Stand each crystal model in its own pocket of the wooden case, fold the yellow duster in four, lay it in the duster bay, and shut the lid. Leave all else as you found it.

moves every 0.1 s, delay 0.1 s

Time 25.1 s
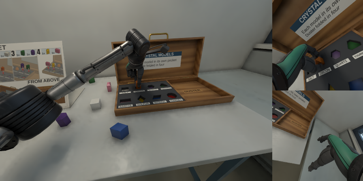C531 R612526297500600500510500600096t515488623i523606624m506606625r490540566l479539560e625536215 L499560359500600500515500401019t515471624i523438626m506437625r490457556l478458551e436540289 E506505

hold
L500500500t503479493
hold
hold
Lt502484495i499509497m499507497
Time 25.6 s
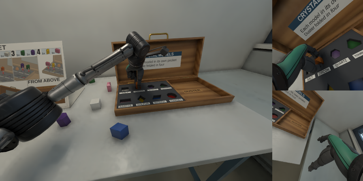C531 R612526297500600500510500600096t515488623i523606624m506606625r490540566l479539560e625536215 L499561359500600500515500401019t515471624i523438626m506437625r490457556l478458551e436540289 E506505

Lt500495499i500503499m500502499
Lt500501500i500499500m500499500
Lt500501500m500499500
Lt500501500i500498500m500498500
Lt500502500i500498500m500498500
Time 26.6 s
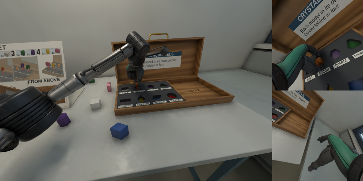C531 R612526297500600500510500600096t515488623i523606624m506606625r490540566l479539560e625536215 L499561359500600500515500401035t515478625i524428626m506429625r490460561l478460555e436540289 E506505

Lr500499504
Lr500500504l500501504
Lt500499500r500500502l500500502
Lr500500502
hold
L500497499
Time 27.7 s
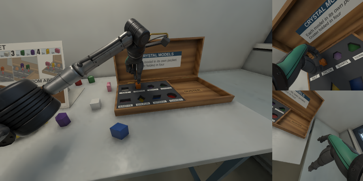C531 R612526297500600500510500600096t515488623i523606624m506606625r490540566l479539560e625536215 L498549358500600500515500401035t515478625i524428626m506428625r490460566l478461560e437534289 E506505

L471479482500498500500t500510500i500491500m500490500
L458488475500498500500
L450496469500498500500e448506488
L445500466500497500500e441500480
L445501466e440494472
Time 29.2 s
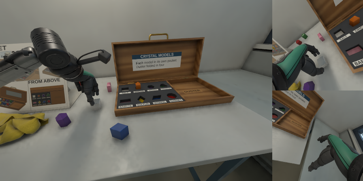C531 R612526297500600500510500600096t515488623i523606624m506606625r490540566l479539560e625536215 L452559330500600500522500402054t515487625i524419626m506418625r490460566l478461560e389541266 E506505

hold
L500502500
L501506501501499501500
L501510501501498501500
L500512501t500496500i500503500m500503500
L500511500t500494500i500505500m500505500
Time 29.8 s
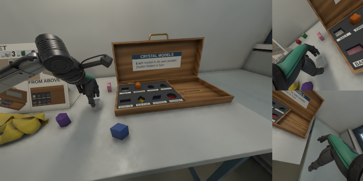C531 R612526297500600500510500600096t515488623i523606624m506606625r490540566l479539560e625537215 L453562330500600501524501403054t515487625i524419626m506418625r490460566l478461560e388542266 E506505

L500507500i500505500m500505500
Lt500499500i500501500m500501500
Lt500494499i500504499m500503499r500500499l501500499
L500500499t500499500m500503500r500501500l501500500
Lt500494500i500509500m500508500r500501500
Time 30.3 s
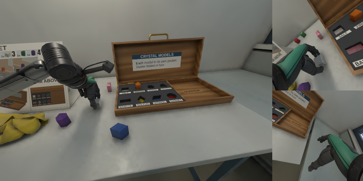C531 R612526297500600500510500600096t515488623i523606624m506606625r490540566l479539560e625536215 L453565330500600501524501403041t515480624i524425625m506424625r490460566l479461559e388543265 E506505

Lt500491500i500509500m500511500r500500501
Lt500493499i499502500m500502499r500499499
Lt501486497i499504499m500503498r500500497l500500498
Lt502478494i499508498m499507497r500500497
Lt502481494i499510497m499509497r500500497l500500497
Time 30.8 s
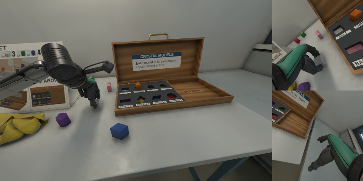C531 R612526297500600500510500600096t515488623i523606624m506606625r490540566l479539560e625537215 L453565330500600500524501403032t515476624i524429626m506429625r490460564l479461558e388543265 E506505

Lt502480495i499512497m500511497r500500497
Lr500500497l501499498
Lm500511497r500500497l501499498
Lt502479494r500500497l500499498
L500498500
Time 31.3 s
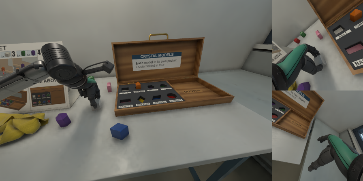C531 R612526297500600500510500600096t515488623i523606624m506606625r490540566l479539560e625536215 L453565330500600500524501403031t515476624i524431625m507430625r490460560l479460555e388543265 E506505

L500493500m499510497r500499497l500500498
L500486500
L500475499l500499498e504489504
L500466500e506485506
L505463504r499499499l500499499
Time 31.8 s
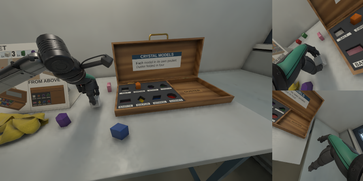C531 R612526297500600500510500600096t515488623i523606624m506606625r490540566l479539560e625537215 L453557330500600501524501403031t515476624i524430625m506430625r491459557l478459552e390539267 E506505

L511466510500501500500
L522475520500503500500
L533486528500504500500r500498499l500500499
L542495536500505500500
L545499539500505500500e542491523
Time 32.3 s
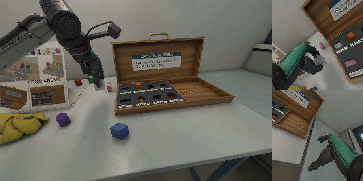C531 R612526297500600500510500600096t515488623i523606624m506606625r490540566l479539560e625536215 L464543340500600500519500402031t515476624i524430625m506430625r490457556l478458551e406533279 E506505

L540506535500505500500
L532511528501504500500
L521519518
L511523510501501499500
L504520505
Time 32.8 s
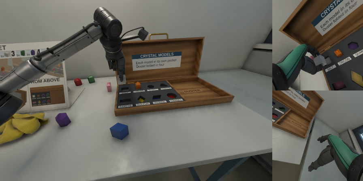C531 R612526297500600500510500600096t515488623i523606624m506606625r490540566l479539560e625536215 L481550355499600499513499401031t515476624i524430625m506430625r490457555l478458551e420534285 E506505

L502513502
L501506500
hold
hold
hold
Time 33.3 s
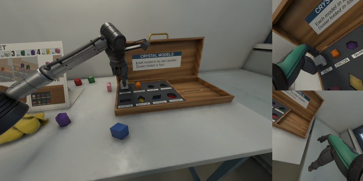C531 R612526297500600500510500600096t515488623i523606624m506606625r490540566l479539560e625536215 L482555356500600500512500401031t515476624i524430625m506430625r490457555l478458551e419536285 E506505

L500500501
L500502501
L500503501
L499504501500499500500
L499504500
L500504500
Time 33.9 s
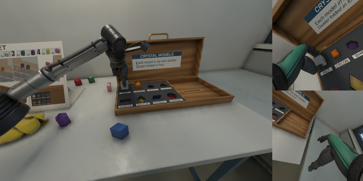C531 R612526297500600500510500600096t515488623i523606624m506606625r490540566l479539560e625536215 L482556357500600500513500401031t515476624i524430625m506430625r490457555l478458551e419536286 E506505

L500504500
L500505500
L500505499
L500504499
L500504500
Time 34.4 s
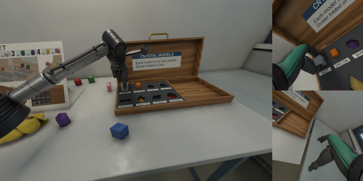C531 R612526297500600500510500600096t515488623i523606624m506606625r490540566l479539560e625536215 L482559357500600500513500401031t515476624i524430625m506430625r490457555l478458551e419538285 E506505

L500504500
L500503500
hold
hold
hold
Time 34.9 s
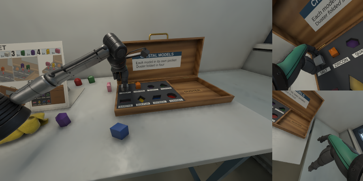C531 R612526297500600500510500600096t515488623i523606624m506606625r490540566l479539560e625536215 L482561357500600500513500401031t515476624i524430625m506430625r490457555l478458551e419539285 E506505

Lt501489498i499506499m500505499
Lt500499500i500501500m500501500
Lt500501500i500499500m500499500
Lt500501500i500498500m500498500
Lt500501500i500498500m500498500
Lt500502500i500497500m500497500
Lt500506500i500495500m500495500r500502504l500501503
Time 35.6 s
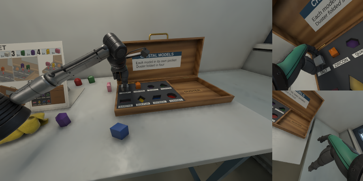C531 R612526297500600500510500600096t515488623i523606624m506606625r490540566l479539560e625536215 L482561357500600500513500401037t515479625i524427626m506427626r490457555l478458551e419539285 E506505

Lr500501503
Lr500502507l501502506
Lt500501500r500501504l501501503
hold
Lr500500502l500500502
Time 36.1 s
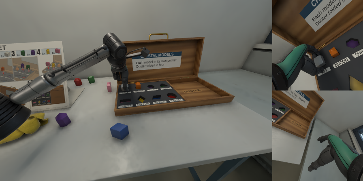C531 R612526297500600500510500600096t515488623i523606624m506606625r490540566l479539560e625536215 L482561357500600500513500401046t515484625i524423626m506423626r490459563l478460557e419539285 E506505

hold
Lr500500502
L500499499r500500502l501500502
L500497499r500500502
L500490500
L500480500e503488500
L497471497500501500500r500501501e501484499
L494465494500503500500e499484498
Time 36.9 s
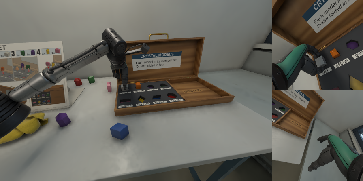C531 R612526297500600500510500600096t515488623i523606624m506606625r490540566l479539560e625536215 L482555357500600500513500401046t515484625i524423626m506423626r490459566l479461559e419534285 E506505

L485468486500508500500t500502500i500497500m500498500
L473479475500514500500
L461489465500520500500t500502500
L454496458499524500500
L451500454499526500500
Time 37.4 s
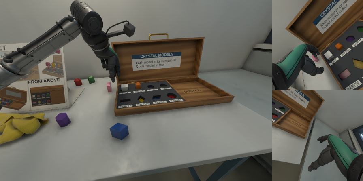C531 R612526297500600500510500600096t515488623i523606624m506606625r490540566l479539560e625536215 L468543344500600501488501401050t515486625i524420626m506421626r490460566l479461559e400536276 E506505

L450501453499527500500e445511450
L450501453499528500500e452506445
L451501453498528500500e460506443
L455503457498525500500e468502443
L461509463499521500500
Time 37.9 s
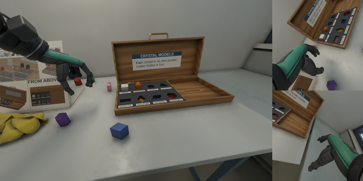C531 R612525297500600500510500600096t515488623i523606624m506606625r490540566l479539560e625536215 L442543319500600501442501418050t515486625i524420626m506421626r490460566l479461559e376539246 E506505

L471516473499515499500
L483523483498508499500
L491523492498504500500
L496518496
L498511498
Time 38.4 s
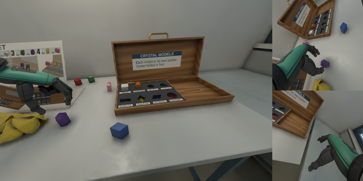C531 R612525297500600500510500600096t515488623i523606624m506606625r490540566l479539560e625536215 L431552309500600500428500431050t515486625i524420626m506421626r490460566l479461559e370538229 E506505

hold
hold
hold
L500504501500497500500
L500509501500495500500
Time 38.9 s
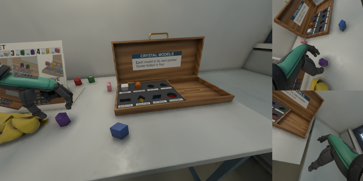C531 R612525297500600500510500600096t515488623i523606624m506606625r490540566l479539560e625536215 L430554309500600500428500430050t515486625i524420626m506421626r490460566l479461559e370538228 E506505

L500514500500495500500
L500517500500496500500t500497500i500503500m500503500
L500515500t500494500i500505500m500505500
L500511500i500505500m500506500
L500506500t500498500i500501500m500501500
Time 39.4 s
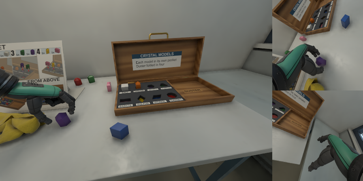C531 R612525297500600500510500600096t515488623i523606624m506606625r490540566l479539560e625536215 L430562309500600500433500426043t515482625i524424626m506424626r490460566l479461559e370538224 E506505

Lt501491498i499505499m500504498r500499498l500500499
Lt500498499i500502499m500502499r500500499l500501500
Lt501492499i499505499m500505499r500500498l500500498
Lt500499501i500503501m500503501r500500501l500500501
Lt500493501i500508501m500508501
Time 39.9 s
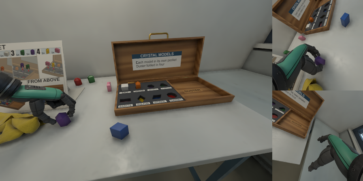C531 R612525297500600500510500600096t515488623i523606624m506606625r490540566l479539560e625536215 L430563309500600500433500426033t515476624i524428625m506428624r490460565l479461559e370538224 E506505

Lt500498500i500499500m500501500r500500501l500500501
Lt501489497i500502499m500503498r500500498l500500498
Lt501481494i499505498m500506497r500500497l501500497
Lt501482494i499508498m500508497r500500497
Lt501481494i499511497m500512496r500500497l501499497
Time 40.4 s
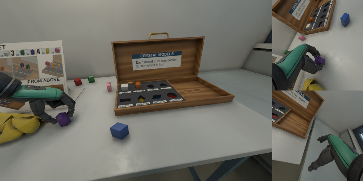C531 R612525297500600500510500600096t515488623i523606624m506606625r490540566l479539560e625536215 L430563309500600500433500426028t516472624i523429625m506429625r490460564l479461557e370538224 E506505

Lt501482495r500500497
Lr500500497l500500498
Li499510498r500500497l500500498
L500498500
L500493500t501480494r500499497l500499498
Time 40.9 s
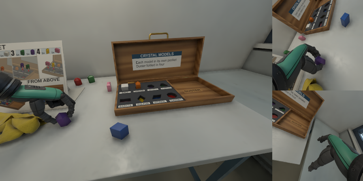C531 R612525297500600500510500600096t515488623i523606624m506606625r490540566l479539560e625536215 L430563309500600500433500426028t516473624i524431625m507430625r491460559l479460554e370538224 E506505

L500485500
L500473499
L501464500r499499499l500499499
L507463504500498501500
L516468510500495501500
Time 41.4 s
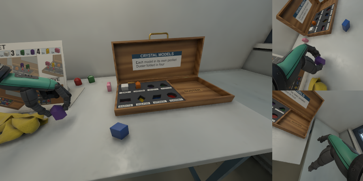C531 R612525297500600500510500600096t515488623i523606624m506606625r490540566l479539560e625536215 L431550309500600500433500425028t516473624i524431625m507430625r490459557l478459552e371539233 E506505

L530478518501491500500t502480494r500498499l500500499
L543488526501487500500e521499552
L552495531500485500500e529498557
L556498533501484500500e537496557
L557500534501483500500
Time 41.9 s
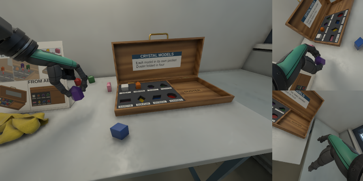C531 R612525297500600500510500600096t515488623i523606624m506606625r490540566l479539560e625536215 L452542322500600499450500413028t516473624i524431625m507430625r490457556l478458551e385539261 E506505

L558499533501483500500
L558500533501483500500
L558500534502483500500
L557500534502483500500e558484529
L557500533501484500500e563482523
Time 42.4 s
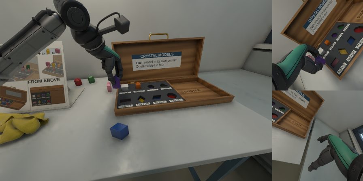C531 R612526297500600500510500600096t515488623i523606624m506606625r490540566l479539560e625536215 L483542340500600499480499402028t516473624i524431625m507430625r490457556l478458551e414533283 E506505

L557500533501484500500e568483517
L556501533501484500500
L548507529502486500500
L538513523502489500500
L523520515501494500500
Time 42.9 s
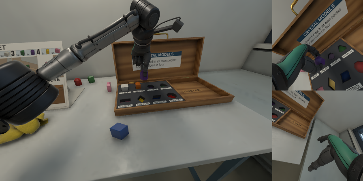C531 R612526297500600500510500600096t515488623i523606624m506606625r490540566l479539560e625536215 L511544357499600499508499400028t516473624i524431625m507431625r490457556l478458551e450526287 E506505

L512524508501498500500
L504522505501499499500
L502514503
L500507501
hold
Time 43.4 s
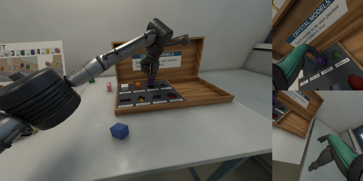C531 R612526297500600500510500600096t515488623i523606624m506606625r490540566l479539560e625536215 L517554360500600500512500401028t516473624i524431625m507431625r490457556l478458551e453530288 E506505

hold
hold
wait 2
L500501500
L500503501500499500500
L499504501
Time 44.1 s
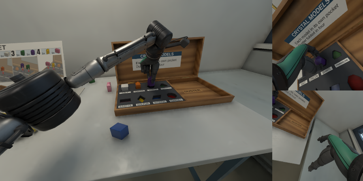C531 R612526297500600500510500600096t515488623i523606624m506606625r490540566l479539560e625536215 L517555361500600500512500401028t516473624i524431625m507431625r490457556l478458551e453531288 E506505

L499504500
L499504500
L500504500
L500505499
L500505499
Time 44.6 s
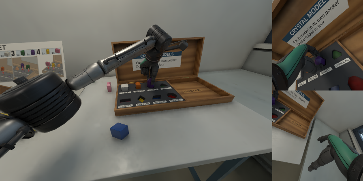C531 R612526297500600500510500600096t515488623i523606624m506606625r490540566l479539560e625536215 L517558361500600500513500401028t516473624i524431625m507431625r490457556l478458551e452532288 E506505

L500505500
L500504500
L500504499
L500503500
L500502500
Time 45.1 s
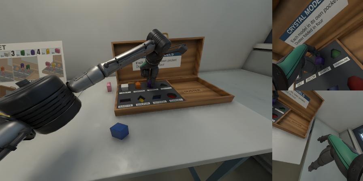C531 R612526297500600500510500600096t515488623i523606624m506606625r490540566l479539560e625536215 L517560361500600500513500401028t516473624i524431625m507431625r490457556l478458551e452534288 E506505

hold
hold
Lt501485496i499507498m499508498
Lt500495499i500502499m500503499
Lt500501500i500499500m500499500
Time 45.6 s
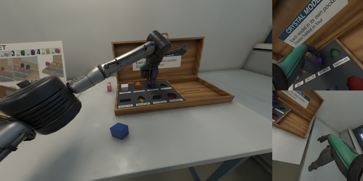C531 R612526297500600500510500600096t515488623i523606624m506606625r490540566l479539560e625536215 L517561361500600500513500401028t516473624i524430625m506430625r490457556l478458551e452534288 E506505

Lt500501500i500499500
Lt500502500i500498500m500498500
Lt500502500i500498500m500498500
Lt500506500i500495500m500495500r500501501l500501501
Li500497500m500496500r500501502
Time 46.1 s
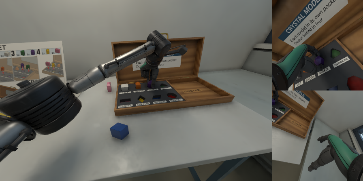C531 R612526297500600500510500600096t515488623i523606624m506606625r490540566l479539560e625536215 L517561361500600500513500401036t516477624i524427625m507427625r490457556l478459551e452534288 E506505

Lm500498500r500502506l500501504
Lt499502500r500501504
Li500499500r500501506l501501506
Lr500501505
Ll501501504
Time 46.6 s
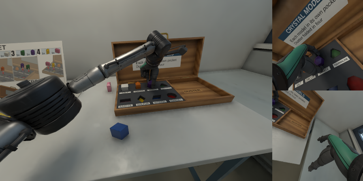C531 R612526297500600500510500600096t515488623i523606624m506606625r490540566l479539560e625536215 L517561361500600500513500401042t515482624i524424625m507424625r490459564l478461557e452534288 E506505

hold
Lr500500501
L499497500
L499494500e500493499
L500484499
L500473498
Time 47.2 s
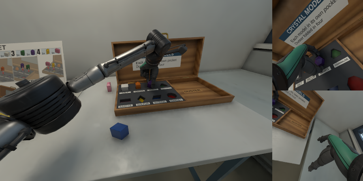C531 R612526297500600500510500600096t515488623i523606624m506606625r490540566l479539560e625536215 L516559361500600500513500401043t515482624i524424625m507424625r490460566l479461559e452531288 E506505

L496467495
L488466491t500504500i500497500m500497500
L474474481500499500500t500509500i500492500m500491500
L461485471500498500500t500509500i500491500m499491500
L451494464500498500500e441504499
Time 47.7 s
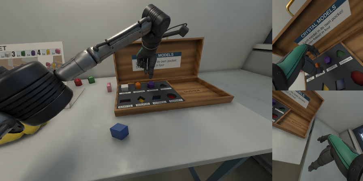C531 R612526297500600500510500600096t515488623i523606624m506606625r490540566l479539560e625537215 L511545357500600500513500401049t515485624i524421625m507421625r490460566l479461559e447527288 E506505

L446498460500498501500t500503500
L444500458499498501500m500499500e436501485
L445501458e437490476
L446501458499498500500e441492471
L447501463499498500500e447494467
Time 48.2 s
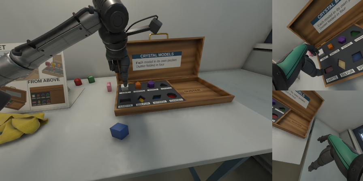C531 R612526297500600500510500600096t515488623i523606624m506606625r490540566l479539560e625536215 L480543333500600501517501401062t515492624i524415625m506415625r490460566l479461559e407526278 E506505

L455501483498498501500e462497473
L466500506498498501500e479501484
L478501533498498500500e498502499
L487500554499498500500
L491500564500498500500
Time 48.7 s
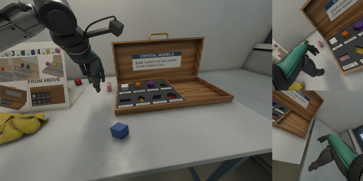C531 R612525297500600500510500600096t515488623i523606624m506606625r490540566l479539560e625536215 L461543336500600500521500402062t515492624i524415625m506415625r490460566l479461559e399526273 E506505

L493501565
L494506556501498500500
L495513544
L497521529
L498526515
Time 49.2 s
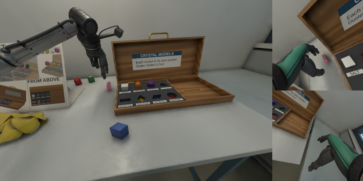C531 R612525297500600500510500600096t515488623i523606624m506606625r490540566l479539560e625536215 L457546364500600499523499403062t515492624i524415625m506415625r490460566l479461559e410528281 E506505

L499523507
L500515503
L501507501
hold
hold
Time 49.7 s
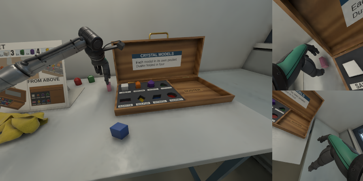C531 R612525297500600500510500600096t515488623i523606624m506606625r490540566l479539560e625536215 L457555368500600500523500403062t515492624i524415625m506415625r490460566l479461559e410531281 E506505

hold
L500503499500501500500
L500508499500502500500
L500514500500503500500
L501517500t500496500i500504500m500503500
L501515499500501500500t500494500i500506500m500505500
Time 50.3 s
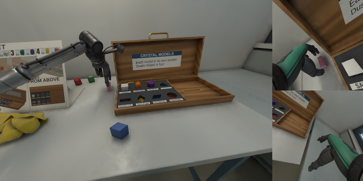C531 R612525297500600500510500600096t515488623i523606624m506606625r490540566l479539560e625536215 L457560368500600500520500402062t515492624i524415625m506415625r490460566l479461559e408534280 E506505

L500510499
Lt500499500i500500501m500501500
L500501500t500494500i500503500m500502500r500500499
Lt500499500i500502500r499500500
Lt500494500i500508500m500508500r500500501
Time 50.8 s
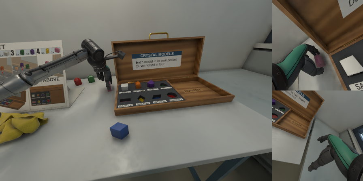C531 R612525297500600500510500600096t515488623i523606624m506606625r490540566l479539560e625536215 L457564367500600500520500402050t515485624i524421625m506420625r490460566l479461559e408535280 E506505

Lt500491500i500510500m500511500r500500501
Lt500494500i500503500m500502500r500500499
Lt501487498i499504499m500503499r500500497l500500498
Lt502479495i499507498m500506497l501500497
Lt502480495i499510498m500509497r500500497
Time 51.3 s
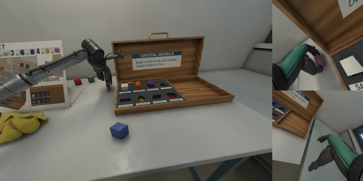C531 R612525297500600500510500600096t515488623i523606624m506606625r490540566l479539560e625536215 L457564367500600500520500402040t515480624i524425625m506425625r490460564l479461558e408535280 E506505

Lt502479495i499513498m500511497r500500497l501499497
Lr500500497
Lt501480495r500500497l500500498
Lr500500497l500500498
hold
